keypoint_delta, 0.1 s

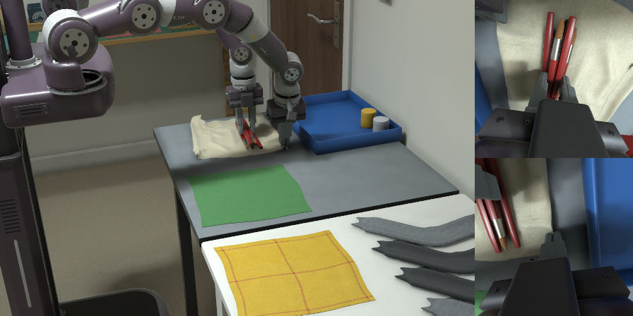R 93 746 1654, -6 98 20, 97 0 26, 2. L -9 736 1722, 1 100 -2, -98 1 -19, 24. Base. Camera 766, -2 43 90, 100 5 0

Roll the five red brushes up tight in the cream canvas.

R500500500504501501496501499 L500501499507500502493500499 B500500500
